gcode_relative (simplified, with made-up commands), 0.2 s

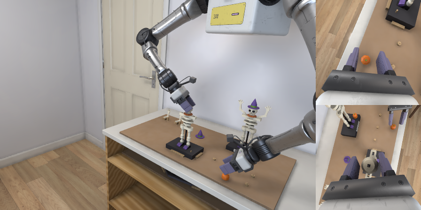R 154 -93 1047, -54 44 -72, 64 77 -1, 51. L 98 159 873, 47 -53 -70, -74 -67 0, 47. Base. Camera 623 754 1366, -32 -89 -32, -94 32 5

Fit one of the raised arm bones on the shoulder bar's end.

T1 G91 G1 X9.4 Y-10.0 Z9.8 A-0.1 B-0.2 C0.0 S51.3
